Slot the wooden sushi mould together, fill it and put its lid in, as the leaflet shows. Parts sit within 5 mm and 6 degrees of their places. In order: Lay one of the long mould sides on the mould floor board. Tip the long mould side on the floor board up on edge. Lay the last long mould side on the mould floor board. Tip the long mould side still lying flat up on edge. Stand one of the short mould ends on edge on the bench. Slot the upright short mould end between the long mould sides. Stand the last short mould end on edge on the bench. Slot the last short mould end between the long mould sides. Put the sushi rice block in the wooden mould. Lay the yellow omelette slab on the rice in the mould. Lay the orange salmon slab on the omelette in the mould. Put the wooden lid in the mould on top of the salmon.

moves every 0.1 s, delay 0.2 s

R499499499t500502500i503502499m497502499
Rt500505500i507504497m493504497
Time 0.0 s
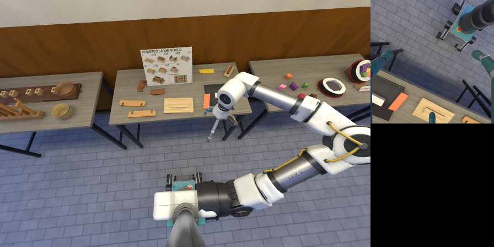C565 R543677332500600500400500495175t500404700i583548700m417548700e614591279

Rt500522505
Rt500523505
Rt500523504
Rt500523503
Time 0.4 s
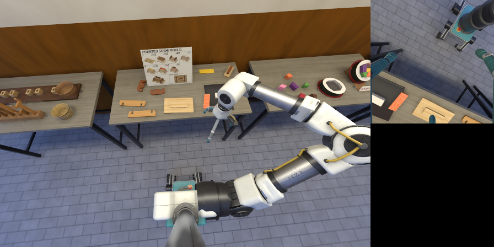C565 R543677332500600500400500495175t500423704i590552697m410552697e614591279

Rt500523501
Rt500519500
Rt500512499
Rt500510498
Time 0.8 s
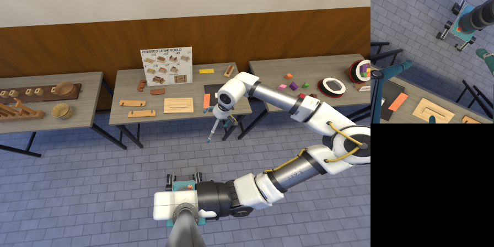C565 R543677332500600500400500495158t500452706i590552697m410552697e614591279

Rt500508497
Rt500507497
Rt500508497
Rt500508497
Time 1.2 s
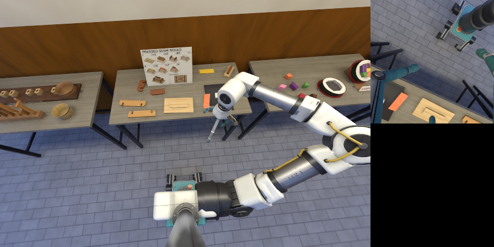C565 R543677332500600500400500495150t500463703i590552697m410552697e614591279

hold
hold
hold
R498498498
hold
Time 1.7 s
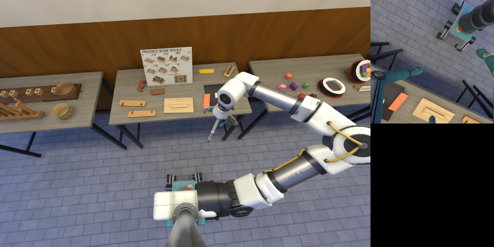C565 R543677331500600500400500495145t500471700i590552697m410552697e614591279

R498498497
R498498498
hold
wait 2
R500499499
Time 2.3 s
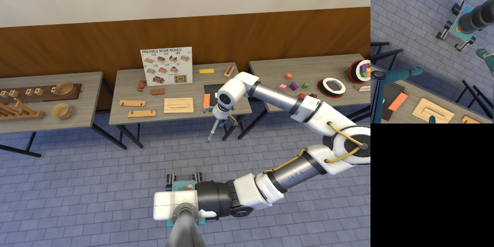C565 R543676331500600500400500495145t500471700i590552697m410552697e614591279

R502499499
R505498500501501500500
R510498501e509504490
R514497502502502501500e511505486
R518497502503503501500e514506482
R522497502503503502500e516507479
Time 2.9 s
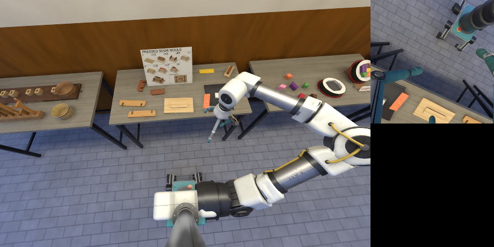C565 R545676332500600500400500496145t500471700i590552697m410552697e615592277

R525497502503503502500e518509477
R528498502503503502500e520512475
R531499502503504503500e521514473
R533500501504504503500e523517471
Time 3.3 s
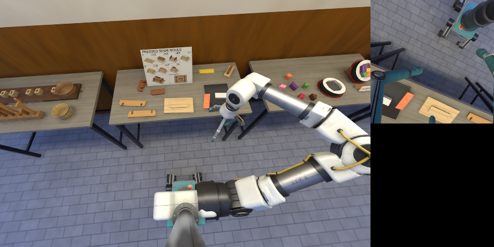C565 R552675333497600503400497499145t500471700i590552697m410552697e620594270

R534501500504504504500e524520469
R534504498504503504500e525524469
R533507497504502505500e525528469
R532510497504501506500e525532470
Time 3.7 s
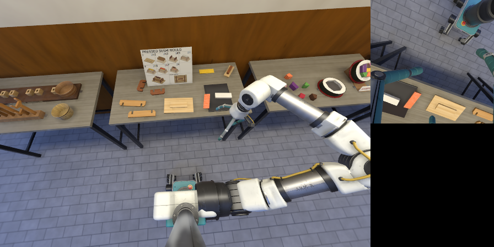C565 R562676334493599508400493503145t500471700i590552697m410552697e627599261

R530513496503501507500e525536471
R526516496503500508500e524540474
R522519496503498508500e523544477
R516522497503496508500e522548481
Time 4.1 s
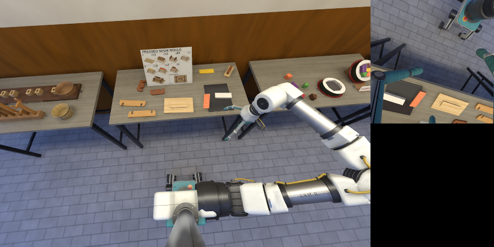C565 R572679334486598512401485504145t500471700i590552697m410552697e635609252

R509525498503494509500e521551485
R502528499504493509500e518553491
R495530500504491509500e516554495
R487531502504489509500e513555503
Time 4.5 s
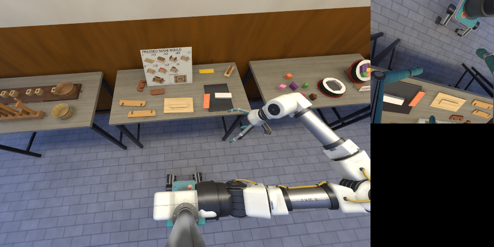C565 R577686333475596514403475499145t500471700i590552697m410552697e641624246

R479531504504487509500e510553509
R472530506504484508500e507550516
R465529506504482507500e504546523
R459527506505481506500
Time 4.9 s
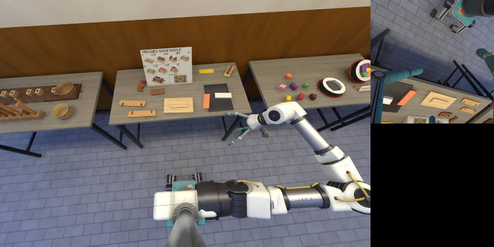C565 R573697334464592515407465487145t500471700i590552697m410552697e644642249

R455525506505479505500
R451523505506478504500e495534536
R449520504506476503500e493523538
R447518504507475501500e490513542
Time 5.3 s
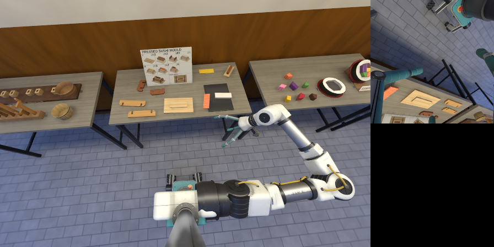C565 R560705336455589510415461465145t500471700i590552697m410552697e644657260

R446516502507474499500e488509545
R447516500508473497500e486505546
R452514498508474496500e484500544
R456513496508474495500e483493543
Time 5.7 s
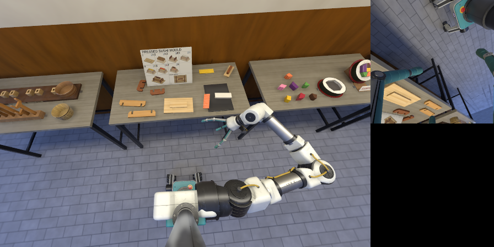C565 R543711337452588504428463441145t500471700i590552697m410552697e640661275

R461512496508475493500e483488541
R466512496508476492500e482483539
R472511496508477490500e479479538
R477511496508478490500e480476533
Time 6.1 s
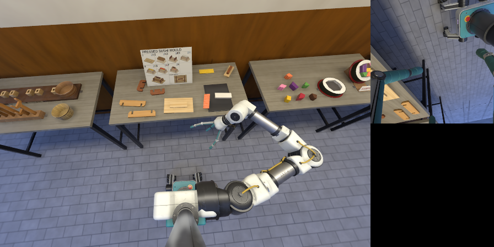C565 R530716336457590498446472420145t500471700i590552697m410552697e634658289

R483510497508478489500e480473530
R488510498508480488500e481470526
R493509499507481488500e481469523
R497508500507483488500e482470520
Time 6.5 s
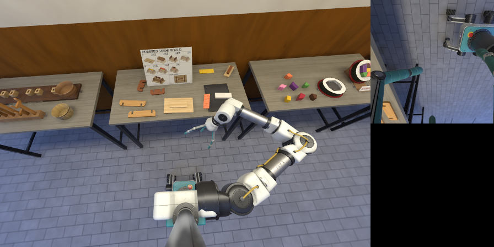C565 R524721335468595497466485407145t500471700i590552697m410552697e627650300

R501506501506485488500
R504505502506486488500e483470513
R506504503506488488500e486471510
R507503503505489489500e486471508
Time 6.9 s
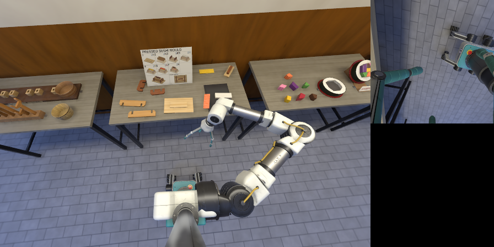C565 R525724335481598499482496402145t500471700i590552697m410552697e621641307

R508502503505491490500e489476505
R509501504504492491500e491478503
R509501504503493492500e492481502
R507500503503495494500e494483500
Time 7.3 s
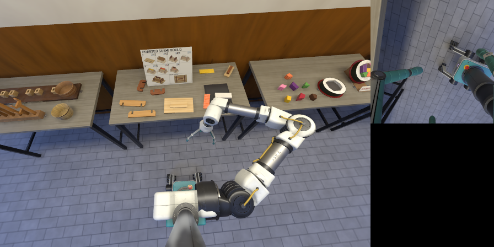C565 R528725337492600503494503400145t500471700i590552697m410552697e616632309

R506500502502496495500
R504499501
R502499500501498498500
hold
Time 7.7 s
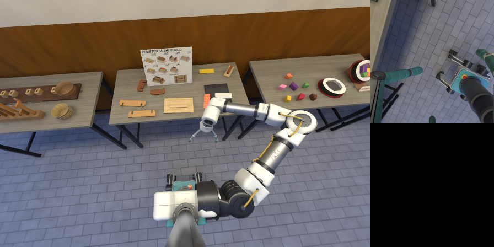C565 R531726338498600506500506400145t500471700i590552697m410552697e614627310

hold
hold
B501502500
B506507501
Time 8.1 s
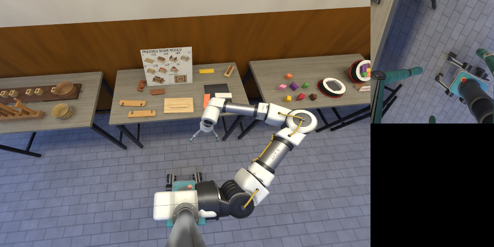C565 R532726338499600506502506400145t500471700i590552697m410552697e613627310

B512516502
B519525502
B526534503
B532540504
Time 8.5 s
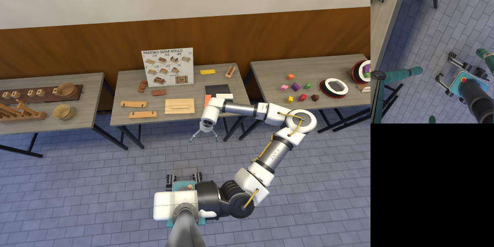C565 R529726338499600506502506400145t500471700i590552697m410552697e609627311

B536546505
B539550506
B542553506
B543553506
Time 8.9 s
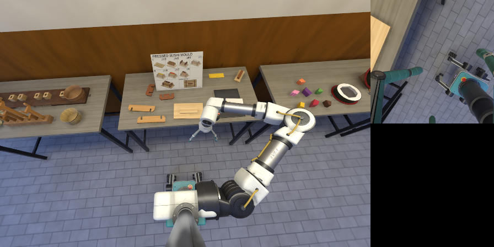C565 R530725338500600506502506400145t500471700i590552697m410552697e610626311

B542553505
B541552505
B538549505
B535544505
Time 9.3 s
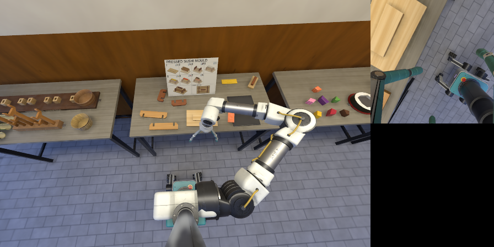C565 R531725338500600506502506400145t500471700i590552697m410552697e613627310

B530538505
B524531504
B517523503
B511514501
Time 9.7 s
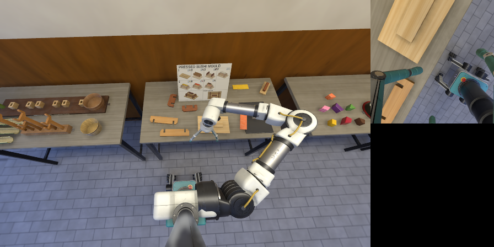C565 R533726338500600506502506400145t500471700i590552697m410552697e616627309

hold
hold
hold
hold
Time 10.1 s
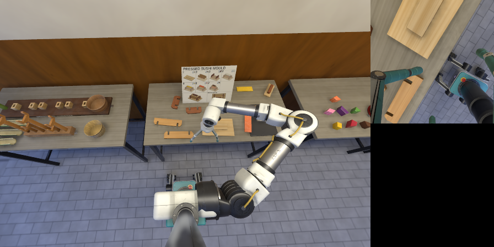C565 R534725338500600506502506400145t500471700i590552697m410552697e617627309

R498499500
hold
hold
hold
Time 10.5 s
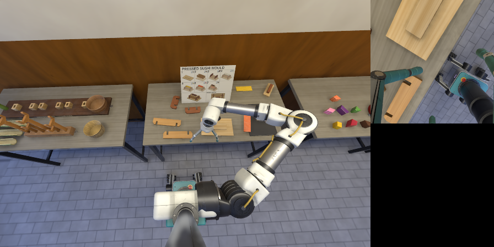C565 R532726338499600506502506400145t500471700i590552697m410552697e613627310

hold
hold
R488502501
R475507503
R456513507
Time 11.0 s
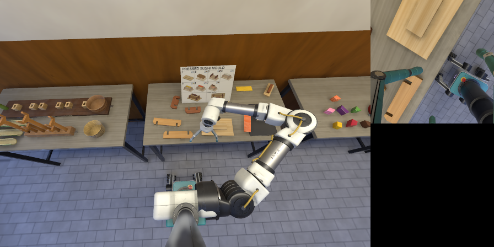C565 R532725338499600506502506400145t500471700i590552697m410552697e613627311

R440518510
R429523512e432507545
R423525512e425509543
R423527512
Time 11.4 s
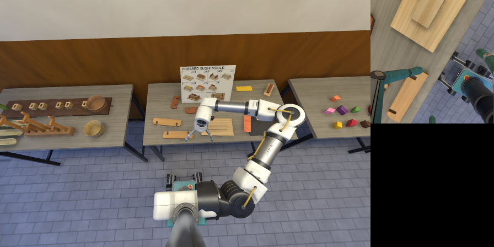C565 R518730341500600506502506400145t500471700i590552697m410552697e597628323

R429528510
R443526508
R458521506
R475512503
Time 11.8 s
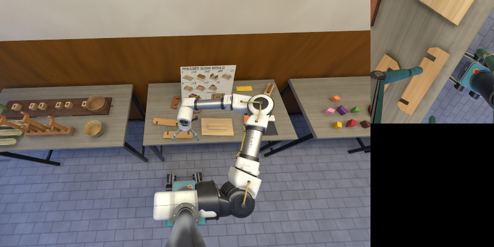C565 R496739345500600506502506400145t500471700i590552697m410552697e575632333

R488506501
hold
hold
R499499499500501500500
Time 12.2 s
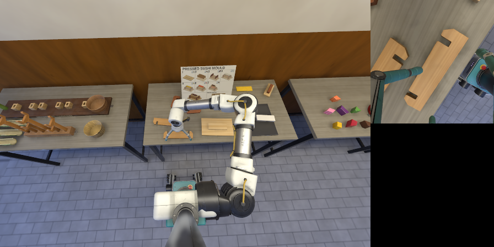C565 R488743346500600506502506400145t500471700i590552697m410552697e569635335

hold
hold
hold
R499506504
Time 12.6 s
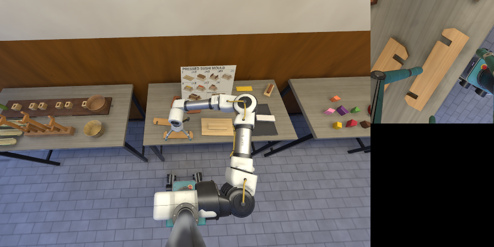C565 R488743346500600506501506400145t500471700i590552697m410552697e569635335

R498513508
R498520509
R498521507
R499515503
